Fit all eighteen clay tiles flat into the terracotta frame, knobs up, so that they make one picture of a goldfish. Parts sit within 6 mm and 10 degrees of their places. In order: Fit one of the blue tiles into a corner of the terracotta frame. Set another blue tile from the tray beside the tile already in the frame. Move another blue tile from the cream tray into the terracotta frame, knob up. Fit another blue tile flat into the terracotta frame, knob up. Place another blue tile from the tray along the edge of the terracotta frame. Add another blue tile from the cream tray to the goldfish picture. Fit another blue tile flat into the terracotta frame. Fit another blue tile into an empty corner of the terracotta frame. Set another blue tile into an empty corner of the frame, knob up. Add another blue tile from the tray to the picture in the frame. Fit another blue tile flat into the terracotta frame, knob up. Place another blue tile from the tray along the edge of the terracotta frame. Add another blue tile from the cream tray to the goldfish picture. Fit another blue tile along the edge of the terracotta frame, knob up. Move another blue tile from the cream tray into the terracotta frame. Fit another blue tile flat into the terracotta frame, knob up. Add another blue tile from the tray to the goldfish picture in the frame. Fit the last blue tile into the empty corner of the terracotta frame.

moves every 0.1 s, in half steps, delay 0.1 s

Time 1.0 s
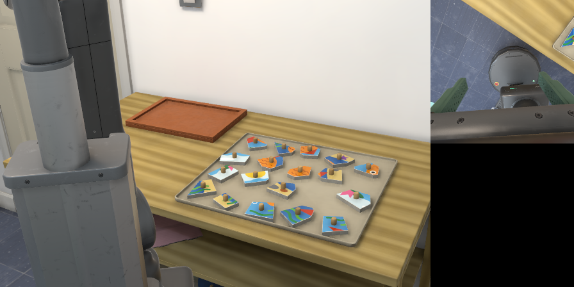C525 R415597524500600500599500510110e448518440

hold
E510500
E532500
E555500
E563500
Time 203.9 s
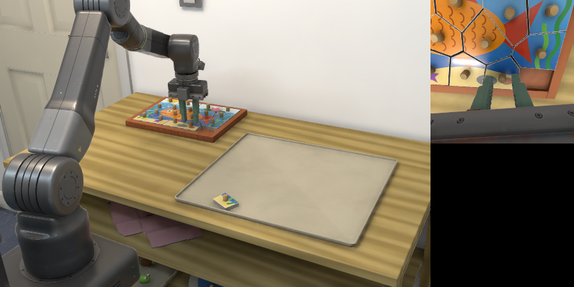C525 R470658625500600500594500466028e431553555

R515456441
R519474420500502500500
R522490405
R525496398500502500500
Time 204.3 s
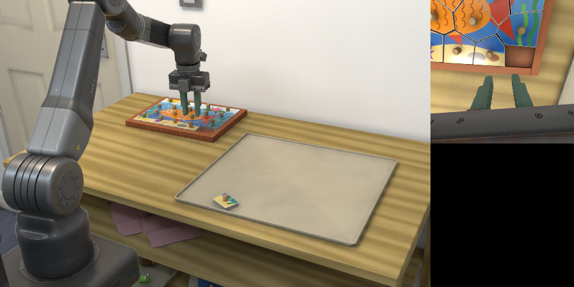C525 R473650614500600501594500466028e431544545

R523500396500502500500
R523500396500502500500
R523498396500502500500
R523498396
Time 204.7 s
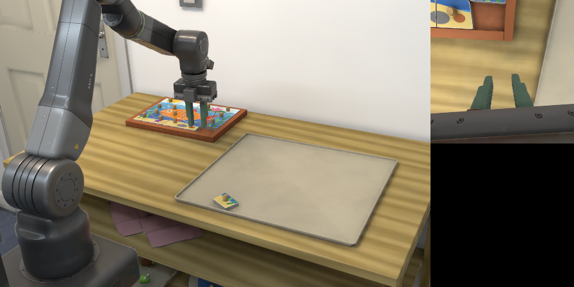C525 R478650592500600501593501464028e432536532

R523500396499502498500
R523500396
R523498396498502501500
R523498396498502501500
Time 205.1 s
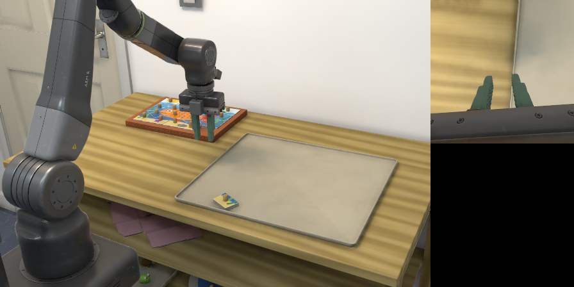C525 R484650569500600501593500463028e433530520

R525500398499502498500
R523500396499502498500
R523498396
R523500396500502500500
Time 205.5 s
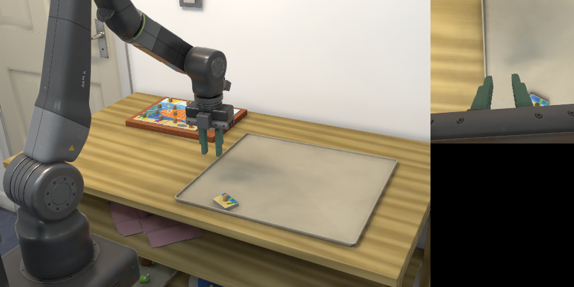C525 R489650547500600501592501462028e434526509

R521502403
R520508411497502500500
R516522429
R513536447499502498500
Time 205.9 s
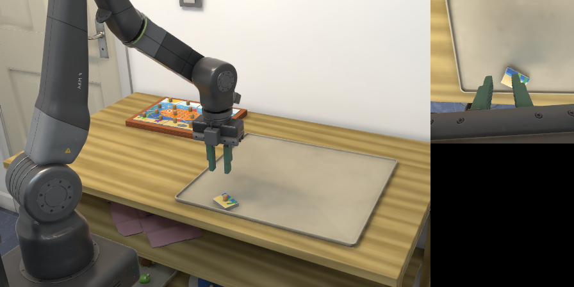C525 R494651526499600501592501461028e436524501

R507536470
R501526484
R499512496
hold
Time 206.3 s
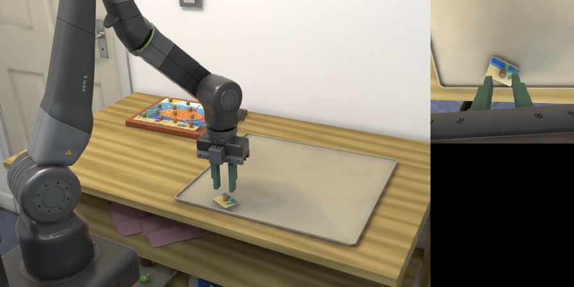C525 R496658518500600501592500460028e441526501

hold
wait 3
R497500502
hold
hold
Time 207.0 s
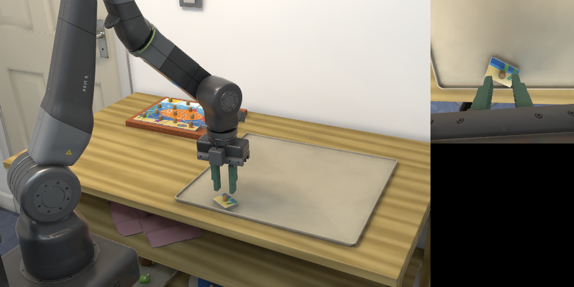C525 R496658519500600501592500460028e441526502

hold
R499514498
R499526498
R499528498
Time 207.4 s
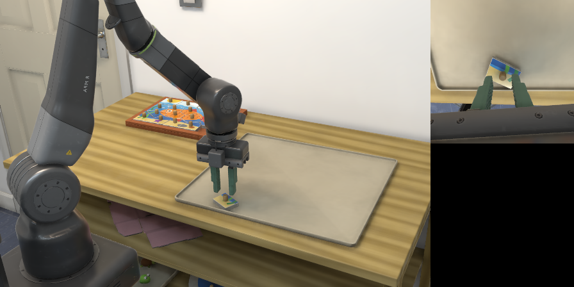C525 R496660519500600501592500460028e442527502

R497520500
R497512500
hold
hold
